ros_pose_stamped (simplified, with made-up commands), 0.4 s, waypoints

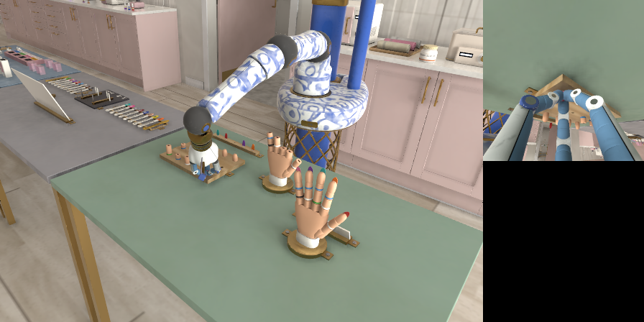R 540 -219 35, -44 -14 -89, -8 -98 19, 0, tips 0 -7 146, 6 3 146, -8 5 146. Base. Camera 1420 226 622, -82 -31 -49, -36 93 2
pose: {position: {x: 0.5401, y: -0.2188, z: 0.0348}, orientation: {x: 0.969, y: -0.060, z: -0.224, w: 0.084}}
gripper: {position: 0.0000}
thumb: {thumb_x: 0.0000, thumb_y: -0.0074, thumb_z: 0.1460}
index: {index_x: 0.0060, index_y: 0.0032, index_z: 0.1462}
middle: {middle_x: -0.0078, middle_y: 0.0045, middle_z: 0.1461}
base: {forward: 0.0000, left: 0.0000, turn_left: 0.000}

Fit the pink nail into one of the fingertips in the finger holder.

pose: {position: {x: 0.5461, y: -0.2172, z: 0.0480}, orientation: {x: 0.969, y: -0.056, z: -0.224, w: 0.085}}
thumb: {thumb_x: 0.0000, thumb_y: 0.0028, thumb_z: 0.1405}
index: {index_x: -0.0075, index_y: -0.0042, index_z: 0.1370}
middle: {middle_x: 0.0050, middle_y: -0.0030, middle_z: 0.1377}
